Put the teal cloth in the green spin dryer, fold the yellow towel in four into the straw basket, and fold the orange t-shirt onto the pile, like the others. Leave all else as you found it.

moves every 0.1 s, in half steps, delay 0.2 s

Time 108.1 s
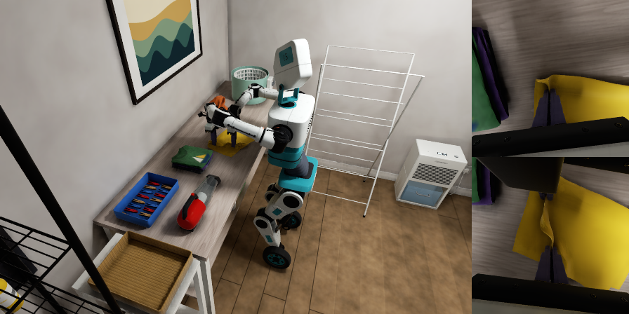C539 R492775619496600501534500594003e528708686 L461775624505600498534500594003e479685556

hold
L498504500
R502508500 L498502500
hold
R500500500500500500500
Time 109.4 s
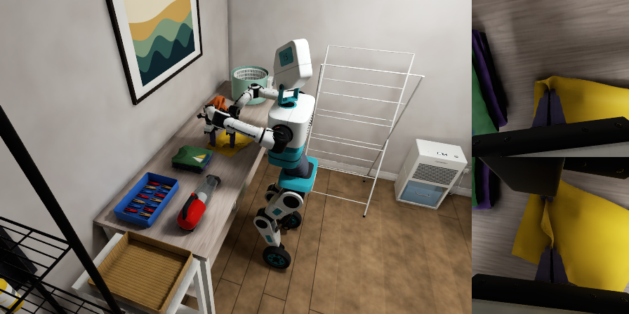C539 R491775619495600501534501594003e528707686 L460776624504600498534500594003e478686557

R500500500
hold
hold
hold
R500502500500500500514
R500502500500500500512
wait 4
R500500500500500500512
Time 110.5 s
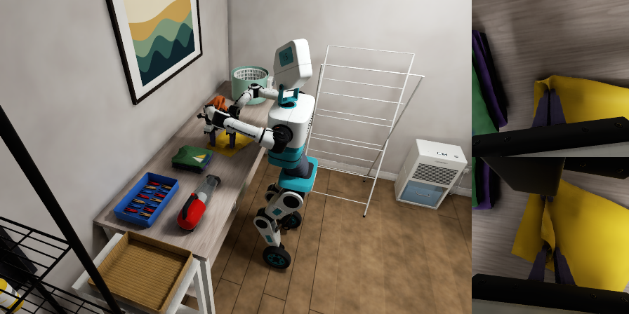C539 R491775619495600501534500594015e528707686 L460776624504600498534500594003e478686557

R500504498
R500510494500500498524
R501510490
R499504490500500498511
R497500492
R497500492
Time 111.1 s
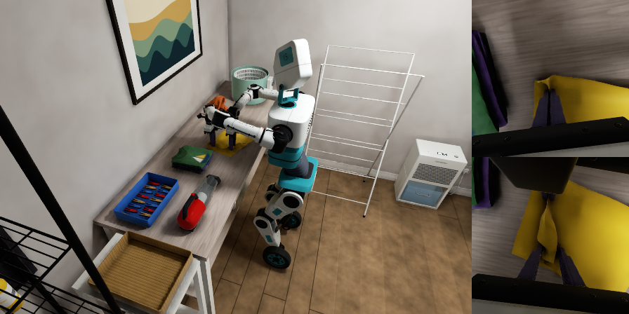C539 R491777618496600501534500594048e527708684 L460776624504600498534500594003e478686557

R497500490
R497500490
R497500490
R495500492
R496492494
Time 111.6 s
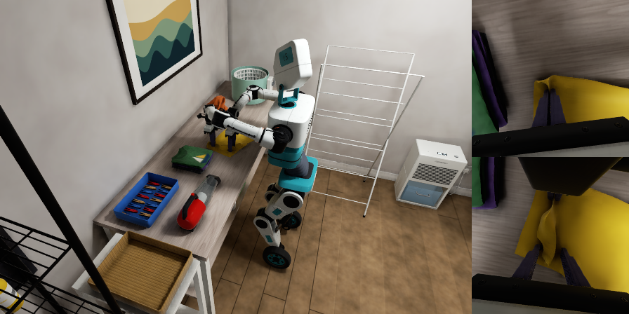C539 R490777615497600501534500594049e525708681 L460776624504600498534500594003e478686557

R500480496
R500474500
R500476500
R500484500
hold
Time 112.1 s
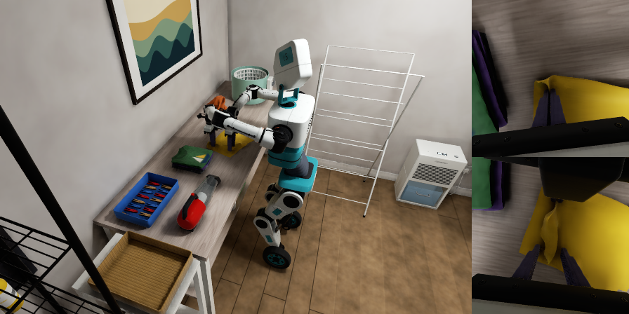C539 R489773614496600501534500594049e525706681 L460776624504600498534500594003e478686557

hold
R500500498500502500503 L500500500498502500500
R498500498500506500508 L500500500498504500500
R498500498500508500500 L500500500500506500500
R498500496502508500512 L498498500500508500500
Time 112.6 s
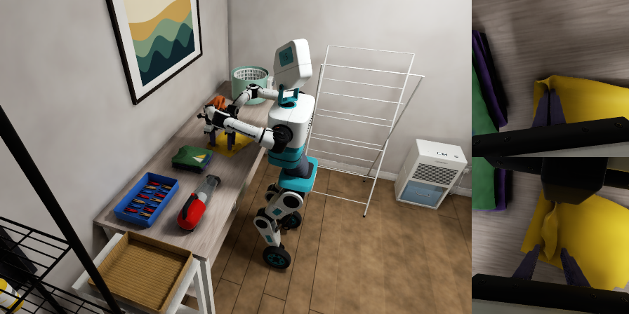C539 R489771614496600501535500594049e525706680 L460776624504600498535501594003e479686557

R498500496502508500500 L500498500500510498500
R498500498500508500504 L500500500500510498500
R498500498500508500500 L500500500500508500500
R498500496502508500505 L500500500500508500500
R498498494502508500500 L500500500500508500500
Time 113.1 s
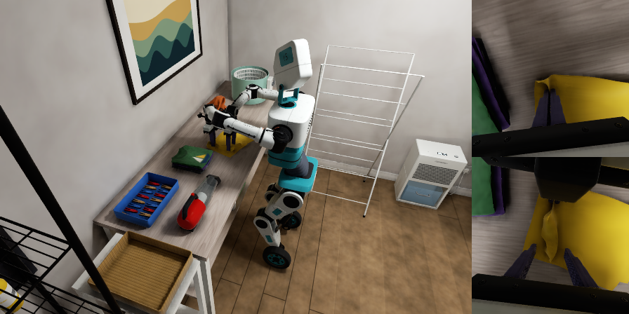C539 R489771613497600502542499591067e524706679 L460776624505600497542500591003e478686557

R498498496500508500505 L500500500500508500500
R498500498500508500500 L500498502500508500500
R500500496502508500505 L500498502500508500500
R500500496502510500500 L500500500500508500500
R498500496500508500500 L500500498500508500500
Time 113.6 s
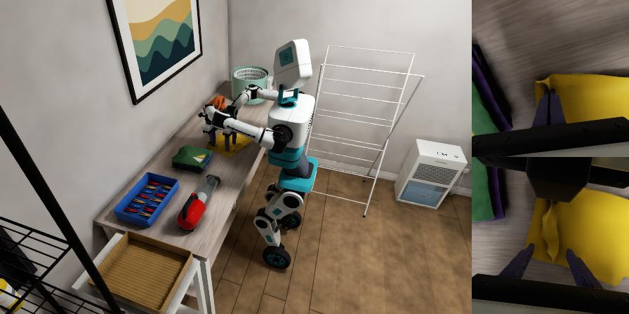C539 R489771612497600504550498587082e523705677 L460776624505600497549500587003e479687558

R498506498500506500500 L500500500500508500500
R498510498500506500500 L498500502500506500500
R500516498
R500522500500500502505
R500522500
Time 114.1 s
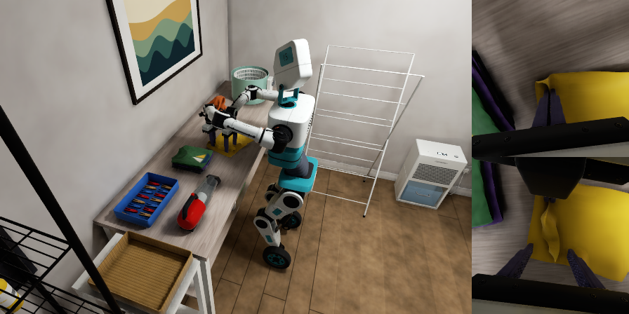C539 R488772611497600504555498584082e522707676 L460776624505600497554500584003e478687558

R500518500500500500500 L502502500
R500512500
R500504500 L500500500
R500500500500500500497
hold
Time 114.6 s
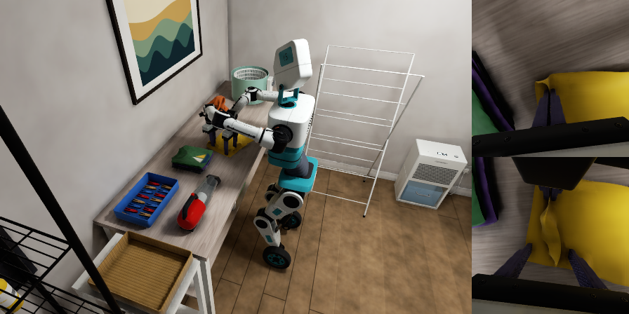C539 R488777611497600505555498584087e523709676 L460776624504600497554500584003e478687558

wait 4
R500502500
R500506500
R500510500
R500512502
hold
